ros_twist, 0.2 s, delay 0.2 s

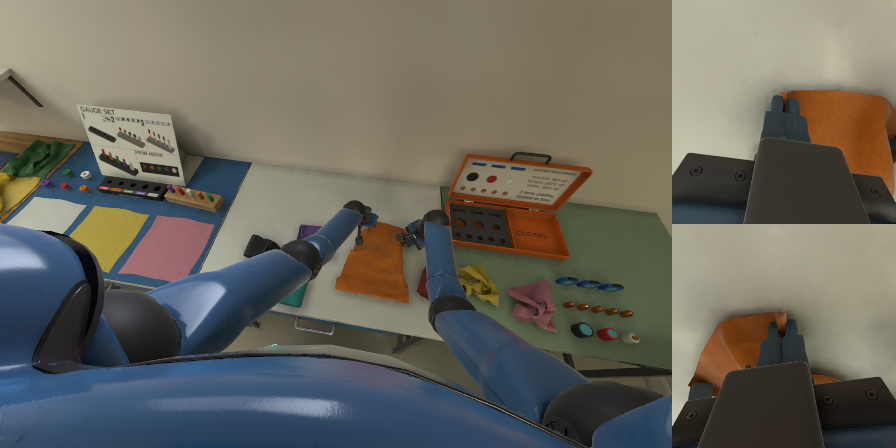R 599 -191 815, 17 13 -98, -77 -60 -21, 5. L 660 -28 820, 41 -27 -87, -23 -95 19, 4. Base. Head 10 58. Camera 96 12 1688, 52 9 -85, 17 -98 0

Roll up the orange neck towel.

right_twist: {linear: {x: 0.003, y: 0.004, z: 0.016}, angular: {x: -0.04, y: -0.02, z: 0.13}}
right_gripper: {position: 0.000}
left_twist: {linear: {x: -0.003, y: 0.009, z: 0.015}, angular: {x: -0.01, y: -0.01, z: 0.02}}
left_gripper: {position: 0.000}
cmd_vel: {linear: {x: 0.000, y: 0.000}, angular: {z: 0.00}}
head: {pan: 0.00, tilt: 0.00}
